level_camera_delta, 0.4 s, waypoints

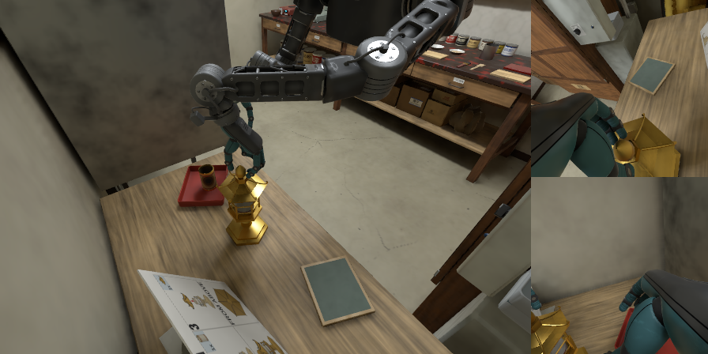R -98 424 725, 9 71 -70, -99 1 -13, 42, tips 15 8 124, 15 85 126, 7 44 74, -10 40 66. L -74 434 521, -25 97 3, -96 -25 14, 34, tips 15 -22 124, 24 -71 125, 6 -71 125, -10 -40 66. Camera 690, -1 66 75, 100 2 0

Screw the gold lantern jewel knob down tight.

R500500500500500500501t500500500i500500500m500500500r500500500 L500500500500500500497t500498500i500503500m500502500r500499500
